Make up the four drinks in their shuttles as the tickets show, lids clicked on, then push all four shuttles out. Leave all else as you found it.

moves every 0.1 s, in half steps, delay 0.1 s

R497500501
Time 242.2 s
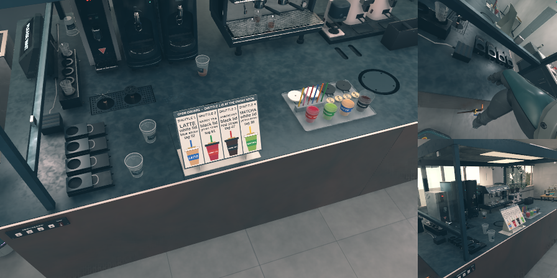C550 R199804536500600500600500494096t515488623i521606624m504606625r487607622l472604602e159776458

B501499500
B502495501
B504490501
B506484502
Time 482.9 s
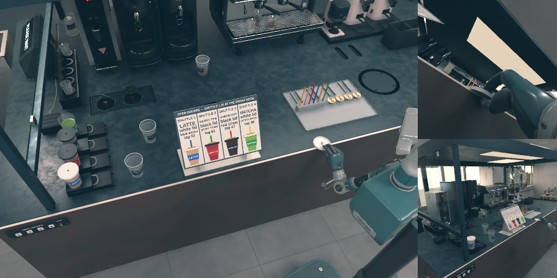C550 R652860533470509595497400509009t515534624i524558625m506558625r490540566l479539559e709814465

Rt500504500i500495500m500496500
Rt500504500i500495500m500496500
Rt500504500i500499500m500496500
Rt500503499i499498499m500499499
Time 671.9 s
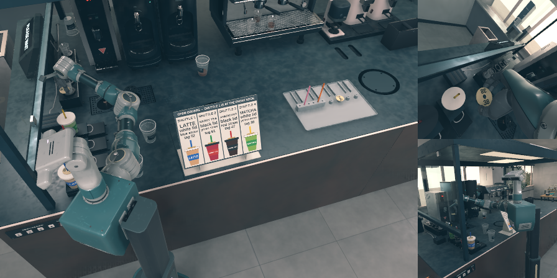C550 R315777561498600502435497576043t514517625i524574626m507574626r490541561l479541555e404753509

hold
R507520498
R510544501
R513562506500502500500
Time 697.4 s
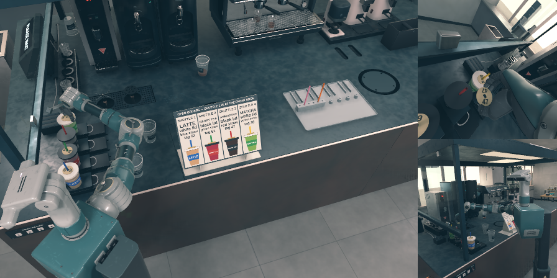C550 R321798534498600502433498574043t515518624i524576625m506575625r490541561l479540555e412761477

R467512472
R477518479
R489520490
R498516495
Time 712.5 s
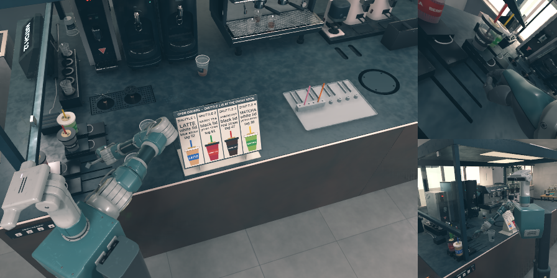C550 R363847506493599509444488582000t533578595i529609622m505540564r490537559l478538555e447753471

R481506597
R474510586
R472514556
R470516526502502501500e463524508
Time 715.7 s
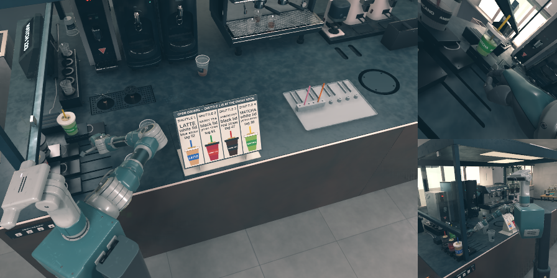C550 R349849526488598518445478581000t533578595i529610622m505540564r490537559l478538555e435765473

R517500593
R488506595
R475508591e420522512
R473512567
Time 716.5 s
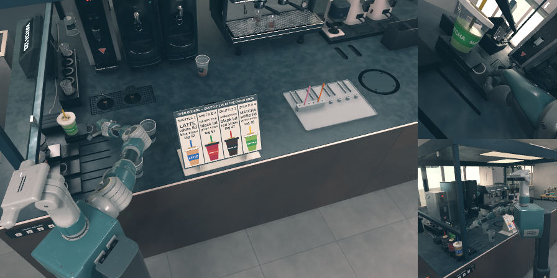C550 R344854554487597519445477580000t533578595i529610622m505540564r490537559l478538555e416771475

R446500479502494501500
R433498474500490500500
R425498472500490500500i502502499
R423498471500490500500
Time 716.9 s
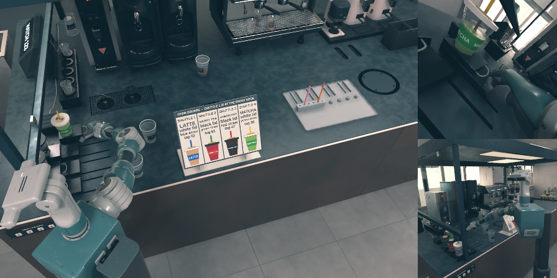C550 R332854551486597519441477578000t533578595i527608622m505540564r490537559l478538555e407773474

R427498472500490500500i503502499
R431496474502490501500i503502499
R435496473502490501500i503502498
R445496475500492500500i503503498
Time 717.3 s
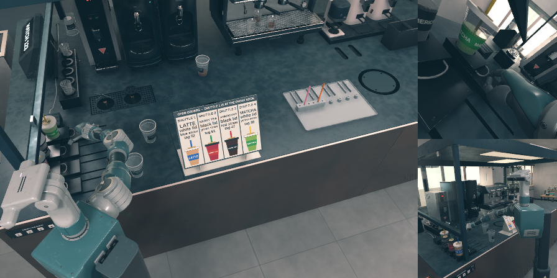C550 R318855547484597518437476574000t533578595i528609622m505540564r490537559l478538555e398774472

R457494477
R465494479500496500500i503501499
R469494481502496501500
R481494483502496501500i503502499
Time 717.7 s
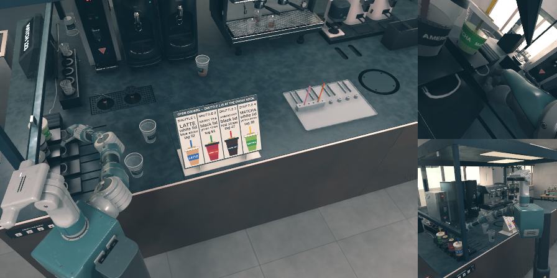C550 R309855545484597517435477572000t533578595i528608621m505540564r490537559l478538555e387775469

hold
R494496485i505504499
Ri505504499
hold
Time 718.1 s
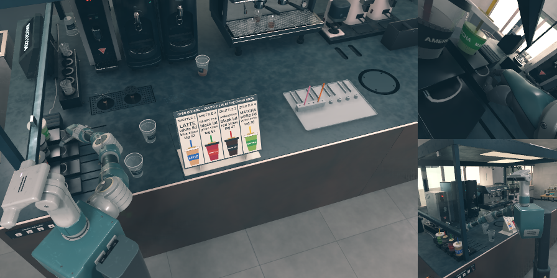C550 R308854545484597517435476572000t533578595i527607622m505540564r490537559l478538555e386776469

R499496485i505505499
R518494491
R543488498i506505498
R568470500i504503498
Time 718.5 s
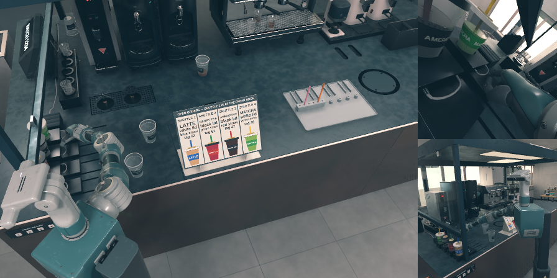C550 R310854545484597517434476571000t533578595i531611621m505540564r490537559l478538555e388775469

R584456497i499500500
R584442489i496498501e603452527
R579436481
R568430469
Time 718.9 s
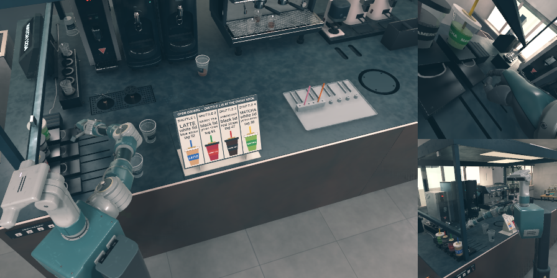C550 R329843546484597518434476571000t533578595i530611621m505540564r490537559l478538555e414765476

R559426459i499499500
R547424451
R537424443
R529424436
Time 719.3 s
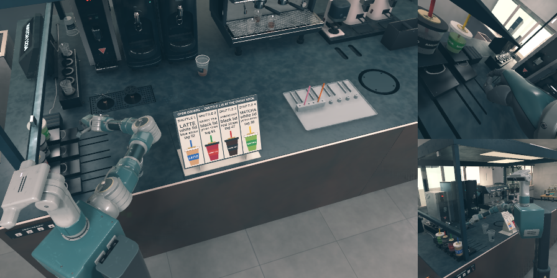C550 R338828538483597518434476571000t533578595i529610621m505540564r490537559l478538555e429757476

R525424435
R525424435
R524428438
R520442448
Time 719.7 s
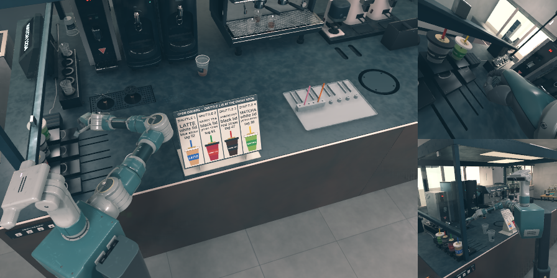C550 R345810524483597518434476571000t533578595i529610621m505540564r490537559l478538555e446748472

R513456462
R508478477
hold
hold
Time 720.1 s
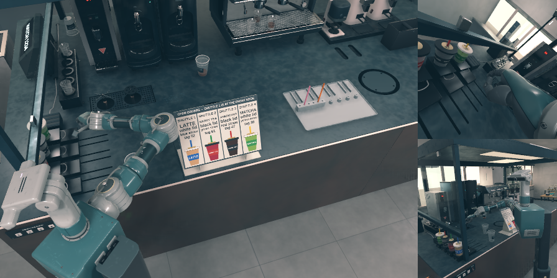C550 R347804519483597517434476571000t533578595i529610621m505540564r490537559l478538555e449747470

hold
hold
Rt499494508i499500501m500499504r500500501
Rt497473523i496498502m500501524r500496511l501498504
Rt490439531i494497502m500526552r499507543l501497526
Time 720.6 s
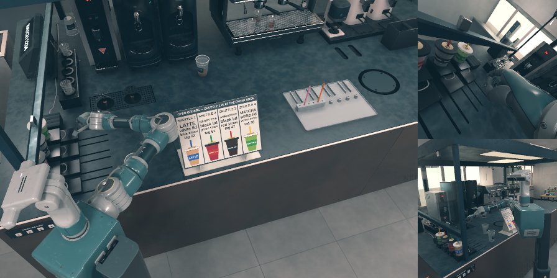C550 R346805519484597517434476571000t533577596i529610621m505540565r490537559l478538555e449747470

Rt487424522i494496502m499559555r496540561l498520550
Rt485436507i496497501m499558536r497569550l493559545
Rt490462496m499539510r498559522l492564524
Rm500520500l497548498
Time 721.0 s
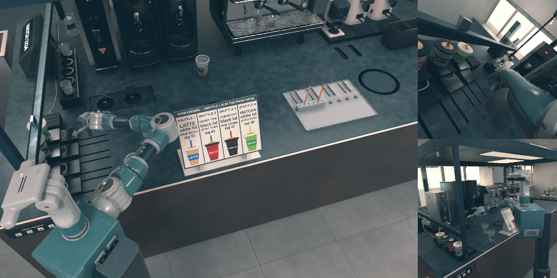C550 R346805519484597517434476571078t521504627i522607624m504587625r487570621l476555605e449747470

Rt498494498r501514497l500517494
Rl501508496
hold
hold
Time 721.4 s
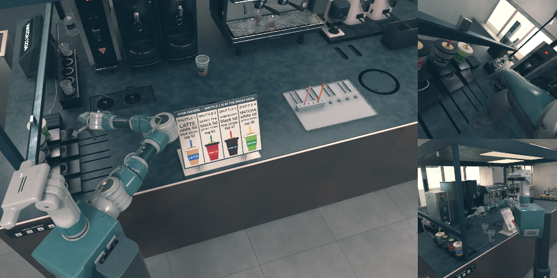C550 R346805519484597517434476571096t515488623i521605624m504606626r488606622l473601604e449747470

hold
hold
hold
hold
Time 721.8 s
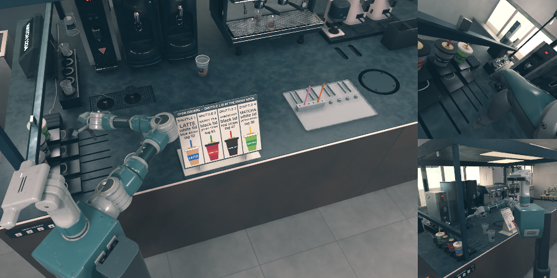C550 R346805519484597517434476571096t515488623i521605624m504607626r488607621l472604603e449747470

hold
hold
hold
hold
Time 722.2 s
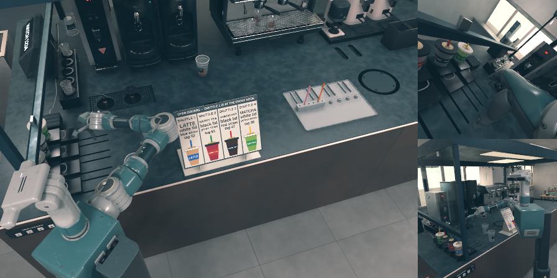C550 R346805519484597517434476571096t515488623i521605624m504607626r488607621l472604603e449747470

hold
hold
hold
hold
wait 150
done
